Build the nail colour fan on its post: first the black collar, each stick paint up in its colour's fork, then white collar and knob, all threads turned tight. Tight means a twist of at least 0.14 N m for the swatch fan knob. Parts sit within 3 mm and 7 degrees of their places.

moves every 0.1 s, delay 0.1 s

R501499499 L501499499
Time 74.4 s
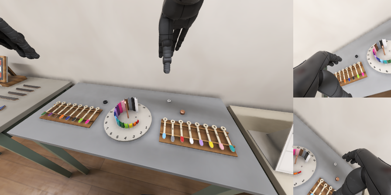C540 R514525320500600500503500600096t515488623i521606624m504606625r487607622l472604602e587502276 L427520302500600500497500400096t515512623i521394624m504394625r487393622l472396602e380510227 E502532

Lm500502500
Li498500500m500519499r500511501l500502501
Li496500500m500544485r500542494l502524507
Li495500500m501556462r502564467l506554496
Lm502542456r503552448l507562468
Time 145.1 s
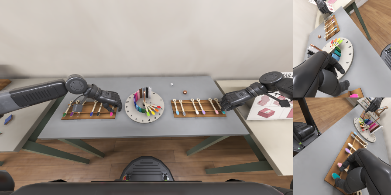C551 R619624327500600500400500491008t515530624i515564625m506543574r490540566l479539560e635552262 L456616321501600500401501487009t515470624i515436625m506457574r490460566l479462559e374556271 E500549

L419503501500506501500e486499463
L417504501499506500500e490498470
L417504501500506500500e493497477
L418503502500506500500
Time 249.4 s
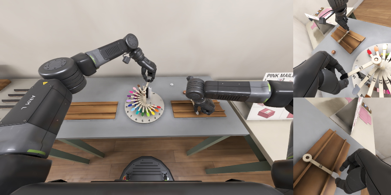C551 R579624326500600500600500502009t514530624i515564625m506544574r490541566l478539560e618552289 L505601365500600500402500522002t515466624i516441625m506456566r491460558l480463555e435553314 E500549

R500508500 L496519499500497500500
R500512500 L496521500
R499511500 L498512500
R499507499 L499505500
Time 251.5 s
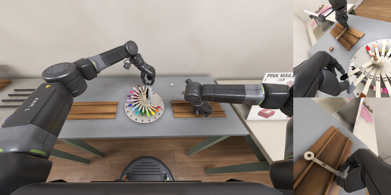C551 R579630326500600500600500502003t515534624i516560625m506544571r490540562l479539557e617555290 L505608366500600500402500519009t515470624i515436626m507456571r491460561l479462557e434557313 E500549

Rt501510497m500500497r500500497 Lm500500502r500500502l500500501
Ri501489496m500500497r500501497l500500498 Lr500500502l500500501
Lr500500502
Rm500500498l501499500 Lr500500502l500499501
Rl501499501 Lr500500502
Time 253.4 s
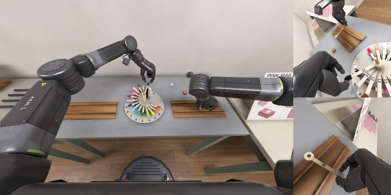C551 R577614327500600500598500521003t515534624i516559625m507544566r490541558l480538555e619549287 L503601365500600500402500518009t515470624i515436626m507457574r490460566l479461559e433554313 E500549

R472460513500457499500 L438494473500477499500e418490471
R466466516501456499500 L434497471500471499500
R463474518500456500500 L436500471500467500500
R461479521500456501500 L437500471500466500500
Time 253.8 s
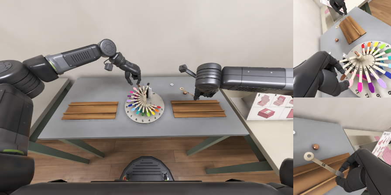C551 R567599333500600500571500571003t515534624i516559625m507544566r490541558l480538555e621540284 L481599356500600500401500486009t515470624i515436626m507457574r490460566l479461559e406549303 E500549

R460486521500456500500e495495504 L438501471499466500500
R458491523501456500500e494495506 L438501471499466500500
R457495523501456501500 L437501472499466500500
R456497523500456501500 L437501471500466500500
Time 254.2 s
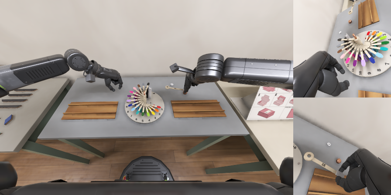C551 R551594341501600500520500598003t515534624i516559625m507544566r490541558l480538555e620538286 L457600345500600500417500444009t515470624i515436626m507457574r490460566l479461559e382546283 E500549

R456499523500456501500 L437502471500466500500
R457499523500456501500 L438502472500467500500
R457501523500456501500e481503519 L438504473499470500500
R457500523500457501500 L442506475499476500500
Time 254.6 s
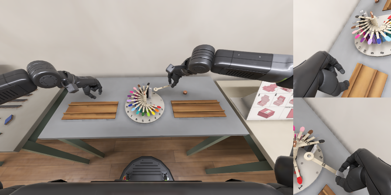C551 R535594351501600500462501592003t515534624i516559625m507544566r490541558l480538555e615539291 L433601335500600501450501413009t515470624i515436626m507457574r490460566l479461559e369549258 E500549

R454501525500459501500 L457510481499485501500
R454501525500465501500 L476512489
R462504521500477501500 L492510496
R474506515 L498504499500500500500
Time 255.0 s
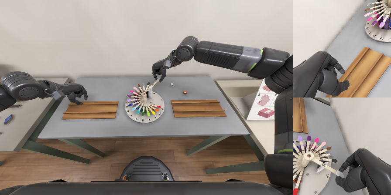C551 R517594360501600500421501562003t515534624i516559625m507544566r490541558l480538555e603541301 L418605328500600500466500406009t515470624i515436626m507457574r490460566l479461559e366553241 E500549

R488506507
R497504501
R502502499
hold
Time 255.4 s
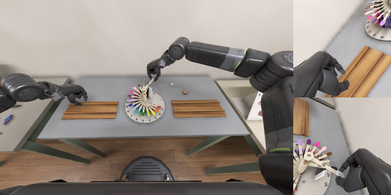C551 R512596363500600499419501558003t515534624i516559625m507544566r490541558l480538555e597544305 L418605328500600500467500406009t515470624i515436626m507457574r490460566l479461559e366553240 E500549

hold
hold
R500499499
hold
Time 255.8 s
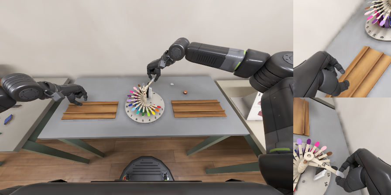C551 R512596363500600500419500558003t515534624i516559625m507544566r490541558l480538555e597544305 L418605328500600500466500406009t515470624i515436626m507457574r490460566l479461559e365553240 E500549

L502499499
R503499499 L503499499
L504499499
hold
hold
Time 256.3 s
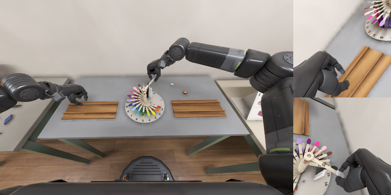C551 R512596363500600500419500558003t515534624i516559625m507544566r490541558l480538555e597544305 L418605328500600500466500406009t515470624i515436626m507457574r490460566l479461559e365553240 E500549

hold
R502502498
R503504497
R503506497
R502506498
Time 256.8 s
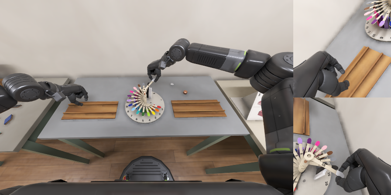C551 R513597362500600500419500558003t515534624i516559625m507544566r490541558l480538555e597545305 L418605328500600500466500406009t515470624i515436626m507457574r490460566l479461559e366553240 E500549

R501506499
R501504499
R500502499
Re499496500
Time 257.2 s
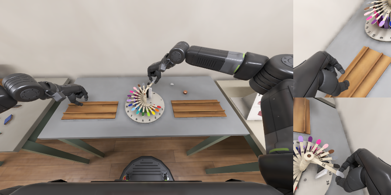C551 R513600362500600500419500558003t515534624i516559625m507544566r490541558l480538555e597546305 L418605328500600500466500406009t515470624i515436626m507457574r490460566l479461559e365553240 E500549

hold
hold
hold
hold
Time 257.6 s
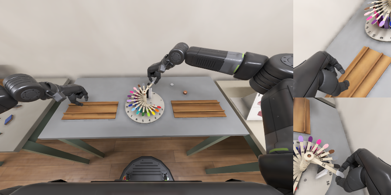C551 R513600362500600500419500558003t515534624i516559625m507544566r490541558l480538555e597545305 L418606328500600500466500406009t515470624i515436626m507457574r490460566l479461559e365553241 E500549

R501507499500499500500
R500514500500498500500
R500516500
R501511500
